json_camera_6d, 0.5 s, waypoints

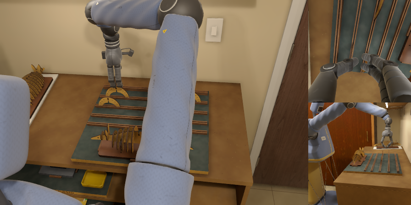R -164 -91 1303, 4 81 59, -1 59 -81, 7, tips 0 -15 175, 15 15 177, -15 14 177. Base. Camera 905, -4 -76 -65
{"arm": {"position": [-0.164, -0.091, 1.303], "rotation": [0.999, -0.026, -0.036, -0.014, 0.587, -0.809], "gripper": 0.007, "thumb": [0.000, -0.015, 0.175], "index": [0.015, 0.015, 0.177], "middle": [-0.015, 0.014, 0.177]}, "base": [0.000, 0.000, 0.000]}

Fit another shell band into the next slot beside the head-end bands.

{"arm": {"position": [-0.175, -0.082, 1.352], "rotation": [0.987, 0.067, -0.148, -0.158, 0.599, -0.785], "gripper": 0.014, "thumb": [0.000, -0.019, 0.176], "index": [0.015, 0.018, 0.178], "middle": [-0.015, 0.018, 0.178]}, "base": [0.000, 0.000, 0.000]}
